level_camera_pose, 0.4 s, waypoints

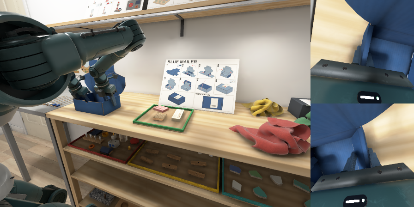R -263 278 806, 11 94 33, 91 4 -42, 37. L -438 300 896, 19 88 44, 91 1 -41, 9. Base. Camera 321, -1 34 94, 100 3 0
R434570452511594533591504458037 L390575474519588544591501459009 B500500500

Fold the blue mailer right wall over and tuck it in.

R438574452520588544591500458010 L391575474520587545591501459000
